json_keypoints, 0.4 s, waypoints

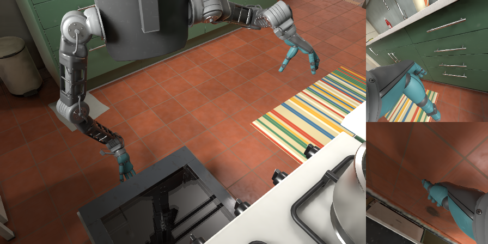R 237 -195 162, 95 30 8, 7 2 -100, 0, tips 64 96 80, 23 81 105, 5 84 111, -13 79 106. L 348 499 730, 20 -4 -98, -51 -86 -7, 96, tips 15 12 123, 21 -106 124, 4 -106 125, -13 -107 122. Base. Camera 1000 -195 1347, -64 23 -73, 34 94 0
{"right": {"points": [123.3, -231.4, 153.1, 236.6, -195.5, 172.2, 238.0, -195.0, 152.3], "thumb": [64.1, 96.1, 79.6], "index": [22.8, 80.7, 104.6], "middle": [4.5, 84.1, 110.8], "ring": [-13.3, 78.8, 105.9]}, "left": {"points": [324.3, 503.4, 847.1, 319.0, 449.0, 725.5, 377.9, 548.6, 733.7], "thumb": [15.0, 12.0, 123.1], "index": [21.1, -105.6, 124.2], "middle": [4.0, -106.2, 125.3], "ring": [-12.6, -106.9, 121.5]}, "base": [0.0, 0.0, 0.000]}

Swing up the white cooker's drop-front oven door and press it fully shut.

{"right": {"points": [142.5, -224.6, 154.2, 255.9, -188.7, 173.1, 257.3, -188.2, 153.2], "index": [23.0, 80.4, 105.4], "middle": [4.5, 84.1, 110.7], "ring": [-13.2, 78.7, 105.8]}, "left": {"points": [324.2, 503.5, 847.1, 318.9, 449.1, 725.5, 377.8, 548.7, 733.8]}, "base": [0.0, 0.1, 0.000]}
